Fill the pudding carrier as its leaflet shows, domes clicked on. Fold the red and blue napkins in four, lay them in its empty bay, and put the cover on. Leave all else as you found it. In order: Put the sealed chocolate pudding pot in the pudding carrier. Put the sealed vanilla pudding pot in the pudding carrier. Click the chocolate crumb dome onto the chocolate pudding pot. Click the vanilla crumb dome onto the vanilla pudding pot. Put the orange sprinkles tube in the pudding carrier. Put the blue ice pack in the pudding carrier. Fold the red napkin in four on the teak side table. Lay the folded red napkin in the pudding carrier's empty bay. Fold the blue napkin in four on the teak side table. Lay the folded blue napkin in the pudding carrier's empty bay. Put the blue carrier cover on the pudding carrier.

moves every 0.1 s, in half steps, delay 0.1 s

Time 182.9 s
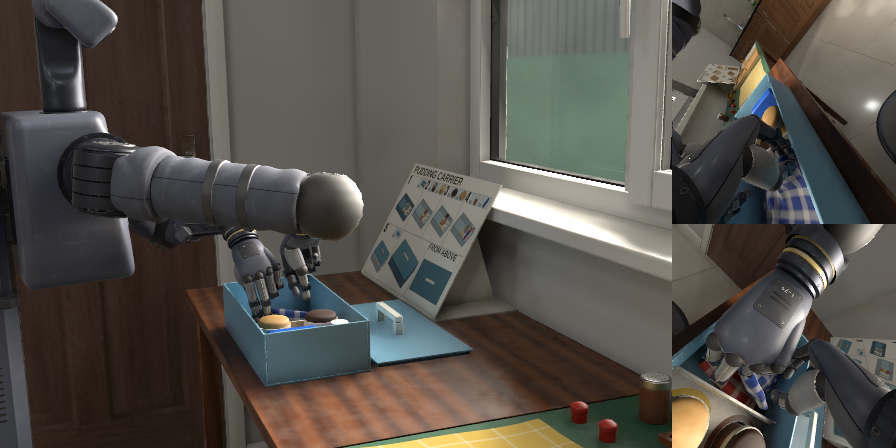C510 R480595628519598501469505595024t515527625i524566626m506566625r490540566l479539560e495539527 L461604621521598502468505595016t515469623i524439625m506437625r490459563l479461557e403581706

R531430466 L500414506t500503501i500495500m500497500r500500502l500500502
R548448442 L510424505498492501500t500508500i500491500m500493500
R556466420499498503500 L523444505499482503500t500511500i500490500m500490500r500500502
R544478403499496504500 L538470506497472503500t500509500r500500502
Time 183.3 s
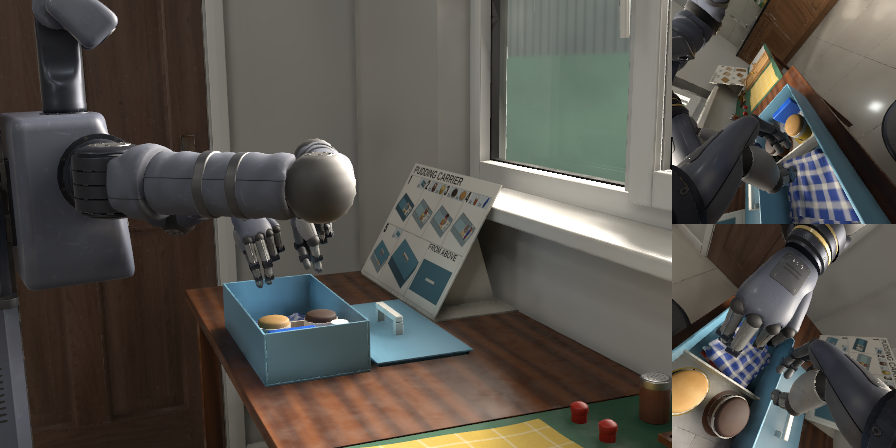C510 R489583616518598501468505595024t515527625i524566626m506566625r490540566l479539560e490535515 L463588622521598502462506592036t515478624i524427625m506427625r490459565l478461559e410574707

R525484397500494506500 L547490508497466503500i500496500
R508486392498492507500 L549498507497464503500
R499486391497492509500 L551500508494462502500
R495488390497492509500 L551500508494462502500
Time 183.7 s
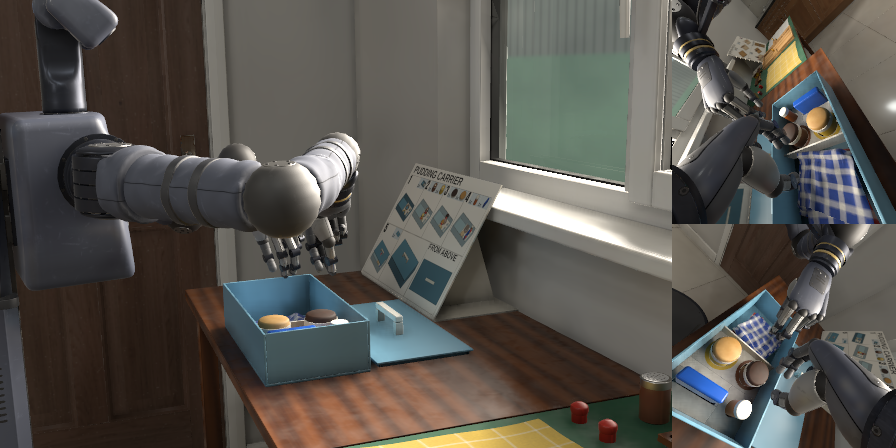C510 R492579593513599501463504593024t515527625i524566626m506566625r490540566l479539560e477535495 L473587624517598504439508579045t515483624i524423625m506423625r490459566l479461559e414574704

R495490390499492509500 L551500508497462503500
R495490390499492509500 L552500506497462503500
R497488389497492509500 L552500506497462503500
R497490389497492509500 L551498508496464501500
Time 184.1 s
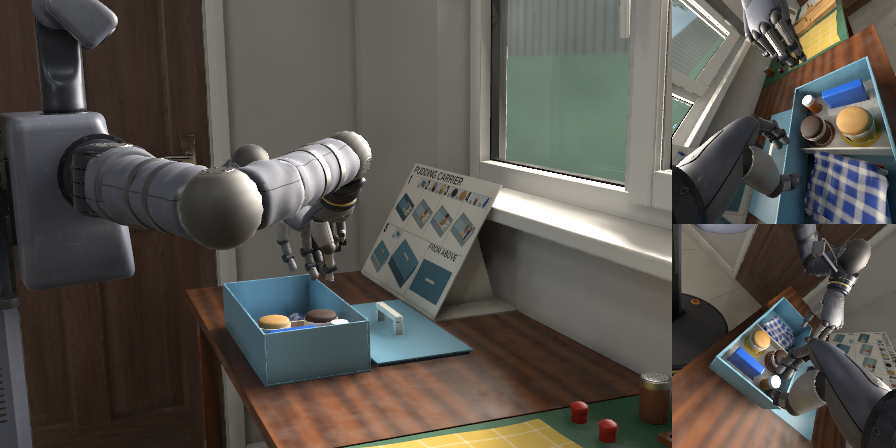C510 R491577569507600501458502591024t515527625i524566626m506566625r490540566l479539560e460534481 L484587625513599505419507558045t515483624i524423625m506423625r490459566l479461559e419574698

R496490392497492509500 L552498510496464501500
R496490398496494508500 L551500508494462502500
R497490410496494508500 L551500506495462504500
R501496445 L551500508497462503500
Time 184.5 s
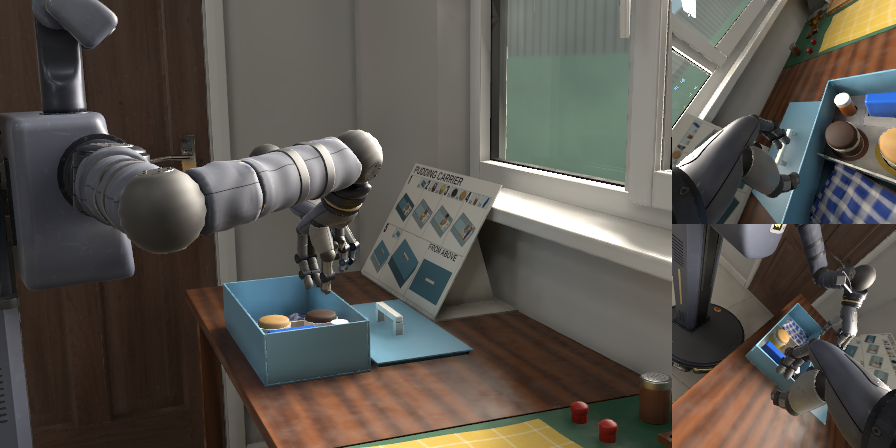C510 R490574547501600501453500588024t515527625i524566626m506566625r490540566l479539560e447533474 L495587627509599504406507533045t515483624i524423625m506423625r490459566l479461559e424574692

L551500508497462503500
R500502500 L551500508496464501500
L551500508496464501500
L551500508497462503500
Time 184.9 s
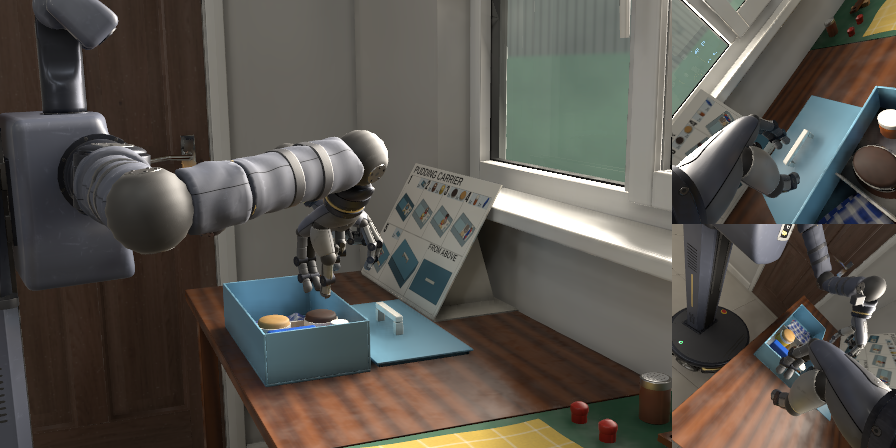C510 R490575545500600500453500588024t515527625i524566626m506566625r490540566l479539560e446533474 L507587629505600504400505506045t515483624i524423625m506423625r490459566l479461559e430572684

L551500506497462503500e527476466
Re503506501 L549502507496462501500e527464474
L545508508496464501500e526456483
L538526506496472501500e520460491
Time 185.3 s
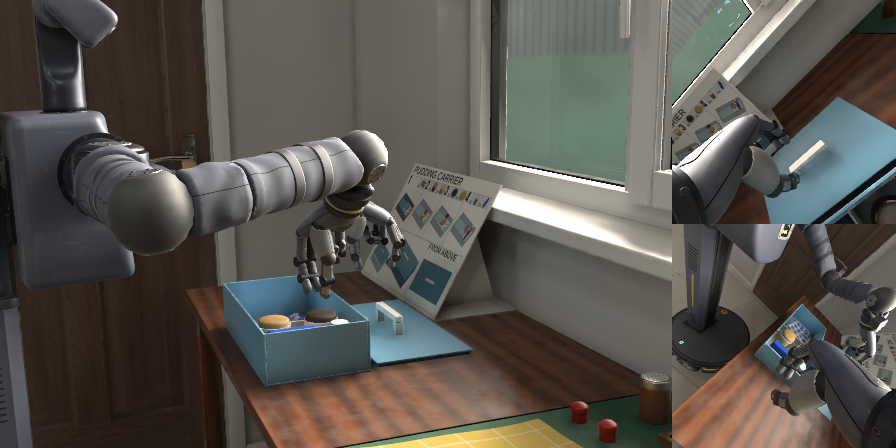C510 R490575545500600500453500588024t515527625i524566626m506566625r490540566l479539560e446534474 L517588630502600502403503478045t515483624i524423625m506423625r490459566l479461559e436565678

L530546507496480501500e512472498
L516562503e504484505
L504566501500498500500e499492509
L501542502e498496507
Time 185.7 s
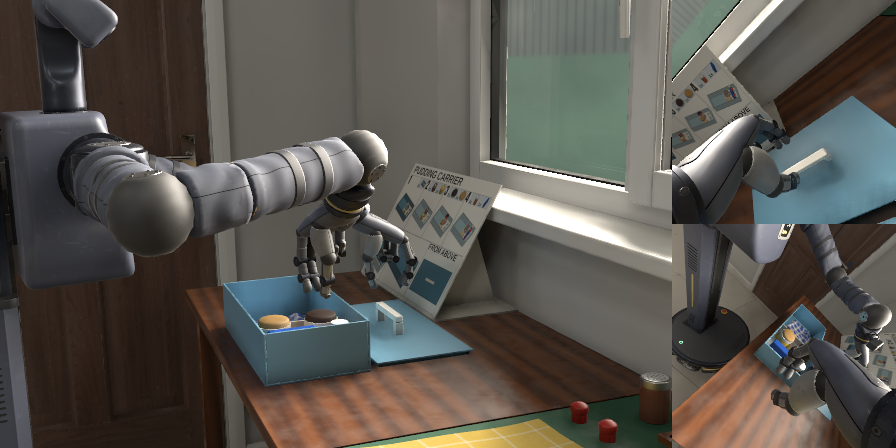C510 R490575545500600500453500588024t515527625i524566626m506566625r490540566l479539560e446534474 L521600631501600500405501469045t515483624i524423625m506423625r490459566l479461559e438560678

L498514501
hold
L500500500
hold
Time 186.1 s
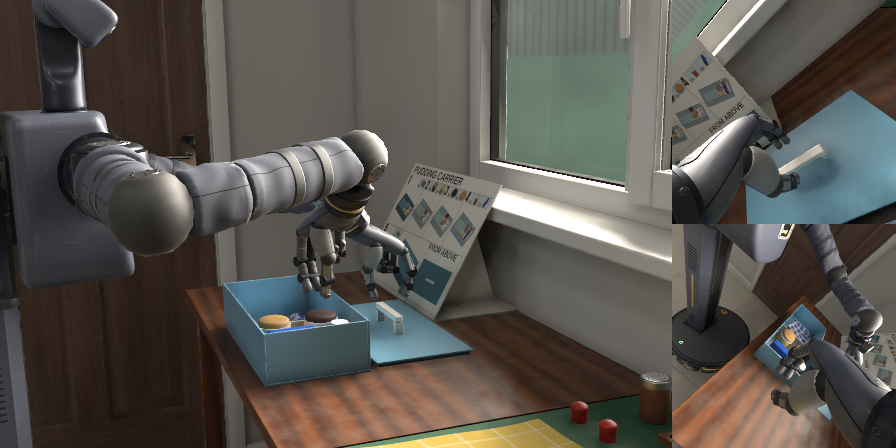C510 R490575545500600500453500588024t515527625i524566626m506566625r490540566l479539560e446534474 L521602631501600501405502469045t515483624i524423625m506423625r490459566l479461559e438560679

L500500500
hold
L498508501e499498504
L496524501e499494509
L497536503e499492509
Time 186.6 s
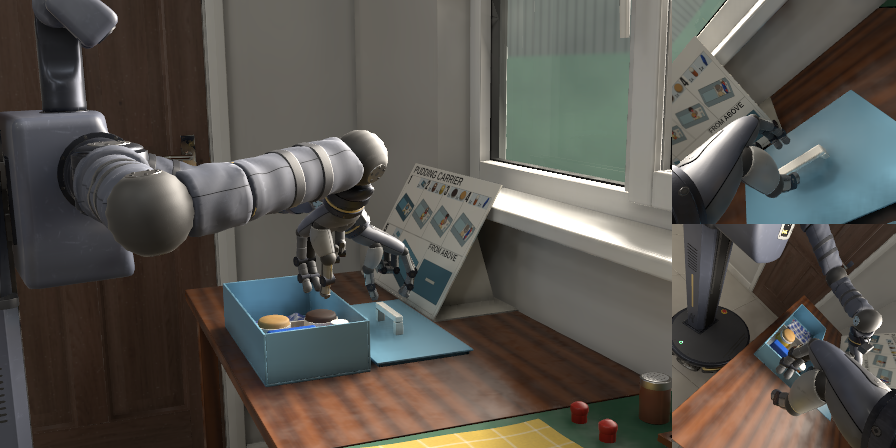C510 R490575545500600500453500588024t515527625i524566626m506566625r490540566l479539560e446534474 L521603631502600501405502469045t515483624i524423625m506423625r490459566l479461559e438560679

L497540503e500492506
L498532501e501490504
Le502496499
hold
